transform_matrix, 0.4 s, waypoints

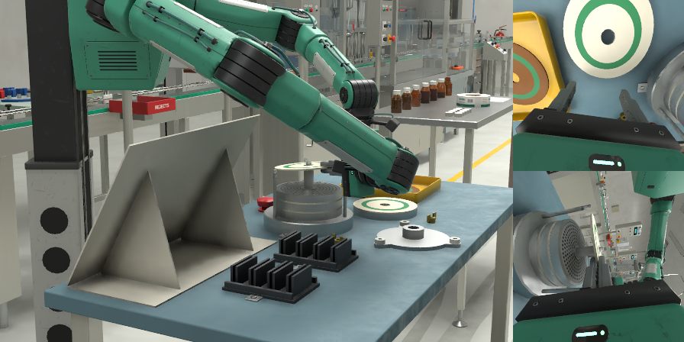R 503 -218 143, -56 82 -12, -7 10 99, 2. L 597 1 67, 0 0 -100, -71 -71 0, 77. Base. Camera 342 -1879 477, 0 98 -20, 100 -1 0
right matrix: -0.823 -0.070 -0.564 0.503 -0.569 0.100 0.817 -0.218 0.000 0.993 -0.122 0.143; gripper: 0.002
left matrix: 0.707 -0.707 0.002 0.597 -0.707 -0.707 0.003 0.001 -0.001 -0.003 -1.000 0.067; gripper: 0.077
base: 0.000 0.000 0.000

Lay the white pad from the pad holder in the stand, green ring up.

right matrix: -0.823 -0.070 -0.563 0.502 -0.567 0.101 0.817 -0.219 0.000 0.992 -0.123 0.119; gripper: 0.000
left matrix: 0.707 -0.707 0.002 0.597 -0.707 -0.707 0.003 0.001 -0.001 -0.004 -1.000 0.067
